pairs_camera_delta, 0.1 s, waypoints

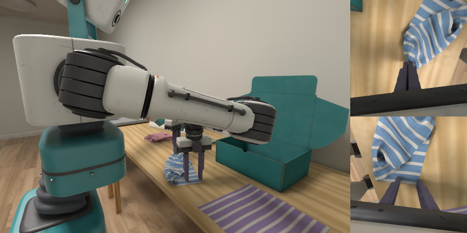R 74 243 718, 1 98 20, 97 -6 23, 46. L 7 169 912, 0 98 20, -63 15 -76, 2. Base. Camera 405, 0 -98 -20

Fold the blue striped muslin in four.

R: position x=+0 y=+4 z=+1 rotation rx=-0.4 ry=+0.0 rz=+0.3 | L: position x=-1 y=+0 z=+0 grip=+3 | base forward=+0 left=+0 turn_left=+0.0
